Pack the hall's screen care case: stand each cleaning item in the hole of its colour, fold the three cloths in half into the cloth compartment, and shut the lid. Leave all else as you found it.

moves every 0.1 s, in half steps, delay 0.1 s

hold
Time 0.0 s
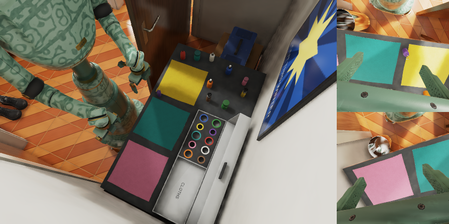C568 R422769332501600500550500587110e355706360 L455767397501600500550499587110e415705457

R500498500 L500498500
hold
R500500500e500508502 L500500500e498508500
hold
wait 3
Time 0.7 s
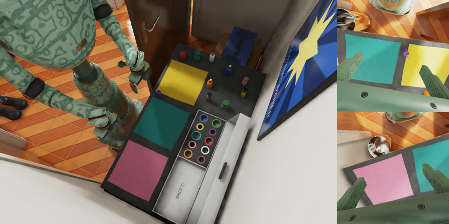C568 R422769332501600500550500587110e355707360 L456767397501600500550499587110e415706457

hold
Le527498516
Le552496531
Le560494532
Le564490528
Le566484524
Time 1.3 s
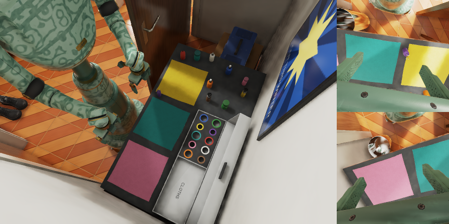C568 R422769332501600500550500587110e355707360 L455767397501600500550499586110e423705462

Le565480520
L500498502e565476516
R500494500 L504490506e553478517
R500482498498498496500 L513478511498500498500e533486520
R502470498498494492500 L523462517496500494500
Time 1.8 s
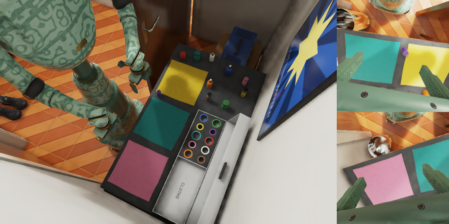C568 R422768332501600500550500587110e355707360 L456766398502600500550499586110e440700467

R502460496498492492500 L529448522496500494500
R498506504500502502500 L498498502500500500500
hold
hold
hold
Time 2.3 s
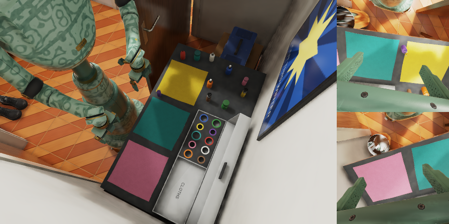C568 R422766332503600499549499587110e354707361 L457764398503600499550499586110e442699469

hold
R498494500 L504492504498500498500
R500488500500498498500 L508484507
R502480500498496496500 L517476517498500496500
R502474502498496494500 L523468521498500496500
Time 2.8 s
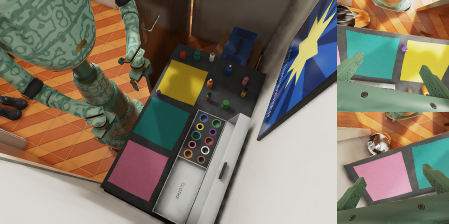C568 R421764331504600499548499588110e353707361 L458761398504600498550499586110e442699471

R503496510498500500500 L503500510498500500500
hold
hold
hold
hold
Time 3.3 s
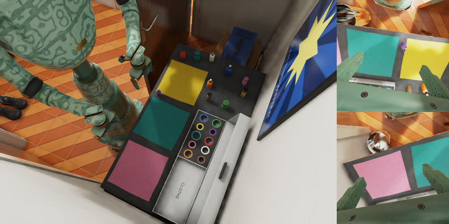C568 R422763332504600498547499588110e353707362 L459760399505600497550500586110e442699472

L500498500
hold
L502500502500496500500
L504500502502494498500
L506500502502492496500
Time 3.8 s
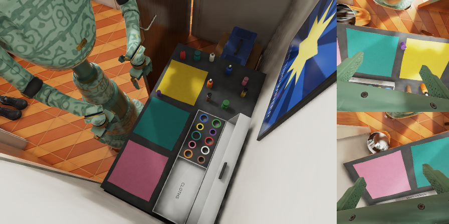C568 R422763332505600498547499588110e353707362 L459760399505600497550500587110e442699472

L508500502500488494500
L510500501500484494500
L512500503502482494500
L512500505502480494500
L514500507502478492500
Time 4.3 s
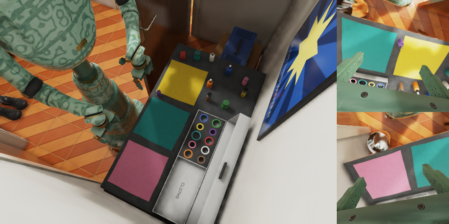C568 R422763332505600498547499588110e353707362 L462760400510600499538497592110e441699471

L516500507501476490500
L517500509501474490500
L515500511501472490500
L517498513501472488500
L517498513503470488500
